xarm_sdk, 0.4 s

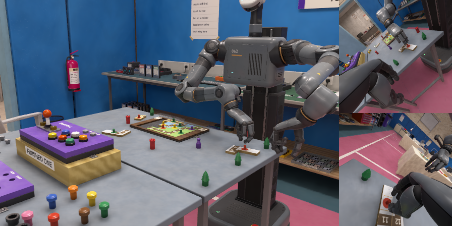R 407 148 59, 1 4 -100, 23 97 4, 19, tips 17 29 124, 25 65 124, 6 64 125, -13 40 66. L 592 397 120, 0 -1 -100, 17 99 -1, 34, tips 17 -21 123, 26 -72 125, 6 -72 125, -13 -40 66. Base. Camera 1618 741 511, -74 -62 -25, -64 77 0
right.set_servo_cartesian([406.9, 148.4, 59.1, 177.5, -0.3, 166.6])
right.set_gripper_position(167)
right.move_thumb(17.1, 29.2, 123.7)
right.move_index(25.1, 64.7, 124.5)
right.move_middle(5.6, 64.5, 124.5)
right.move_ring(-13.1, 40.4, 66.4)
left.set_servo_cartesian([592.1, 397.0, 119.7, -179.5, 0.4, 170.4])
left.set_gripper_position(305)
left.move_thumb(16.7, -21.0, 123.4)
left.move_index(25.8, -71.9, 124.9)
left.move_middle(5.6, -72.1, 124.6)
left.move_ring(-13.1, -40.0, 66.3)
base.move(0.0, 0.0, 0.0)

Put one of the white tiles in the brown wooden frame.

right.set_servo_cartesian([406.6, 151.5, 54.0, 177.3, -0.2, 166.5])
right.set_gripper_position(166)
right.move_thumb(17.0, 28.7, 123.7)
right.move_index(25.2, 64.2, 124.5)
right.move_middle(5.6, 65.2, 124.5)
right.move_ring(-13.3, 40.2, 65.8)
left.set_servo_cartesian([592.2, 397.0, 119.6, -179.6, 0.4, 170.5])
left.set_gripper_position(308)
left.move_thumb(16.3, -20.7, 123.4)
left.move_index(25.9, -71.8, 124.9)
left.move_ring(-13.3, -40.2, 65.6)
